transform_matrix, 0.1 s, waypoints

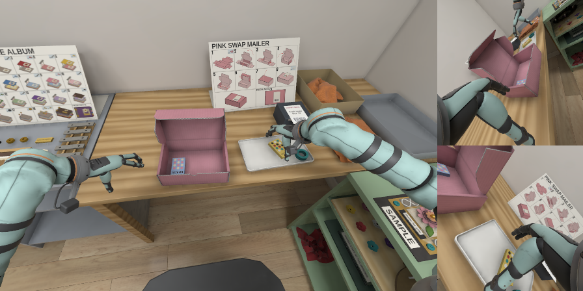R 486 -270 887, -1 0 -100, 97 23 -1, 81, tips 13 -16 101, 18 95 101, 3 95 102. L 428 209 893, 9 -11 -99, -65 75 -14, 81, tips 12 13 102, 17 -90 104, 4 -92 104. Base. Head -8 43. Camera 146 -12 1349, 62 -10 -78, -14 -99 2
right matrix: -0.233 0.972 -0.006 0.486 0.972 0.233 0.004 -0.270 0.006 -0.005 -1.000 0.887; gripper: 0.081; thumb: 0.013 -0.016 0.101; index: 0.018 0.095 0.101; middle: 0.003 0.095 0.102
left matrix: -0.754 -0.651 0.089 0.428 -0.657 0.747 -0.106 0.209 0.002 -0.138 -0.990 0.893; gripper: 0.081; thumb: 0.012 0.013 0.102; index: 0.017 -0.090 0.104; middle: 0.004 -0.092 0.104
base: 0.000 0.000 0.000
head: -0.140 0.753

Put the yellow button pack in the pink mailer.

right matrix: -0.260 0.966 -0.006 0.529 0.966 0.260 0.002 -0.327 0.004 -0.005 -1.000 0.877
left matrix: -0.754 -0.652 0.087 0.428 -0.657 0.747 -0.102 0.210 0.002 -0.134 -0.991 0.893; gripper: 0.080; thumb: 0.013 0.013 0.102; index: 0.017 -0.091 0.103; middle: 0.004 -0.091 0.104
head: -0.129 0.759
